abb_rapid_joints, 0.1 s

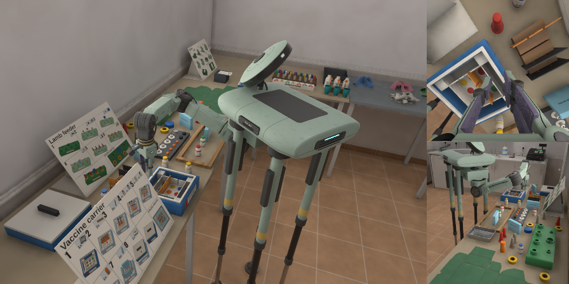R joints -31 113 -79 98 -66 97 37, 271 483 126, 0 0 -100, 99 10 0, 24. Torso joints 601. Base. Camera -730 871 949, 68 -50 -53, -55 -83 7
MoveAbsJ [-31.3,112.7,-79.1,97.8,-65.7,96.9,36.8], vmax, fine, tool0;
g_MoveTo 24.0;
Set_torso [600.5];
Set_base [0.0,0.0,0.0];

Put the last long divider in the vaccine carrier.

MoveAbsJ [-33.9,112.5,-82.4,89.0,-67.2,97.4,50.6], vmax, fine, tool0;
Set_base [0.0,-0.1,0.0];
